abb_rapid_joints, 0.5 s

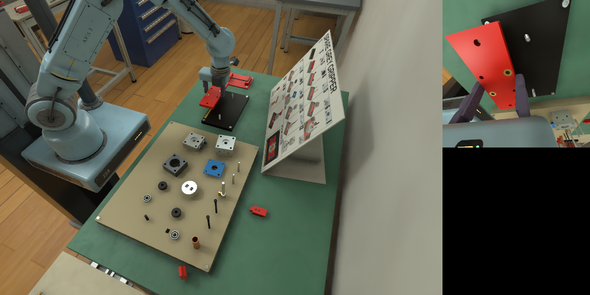R joints -41 38 6 103 -18 46 128, 423 367 39, 0 0 -100, 100 0 0, 55. Torso joints 522. Base. Camera 712 -303 602, -26 58 -77, 92 38 -2
MoveAbsJ [-41.1,38.0,6.0,102.7,-17.7,45.6,128.3], vmax, fine, tool0;
g_MoveTo 55.1;
Set_torso [522.2];
Set_base [0.0,0.0,0.0];

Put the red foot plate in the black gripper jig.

MoveAbsJ [-37.1,40.7,6.9,98.2,-20.0,48.3,125.1], vmax, fine, tool0;
g_MoveTo 45.4;
Set_base [0.0,-0.2,0.0];
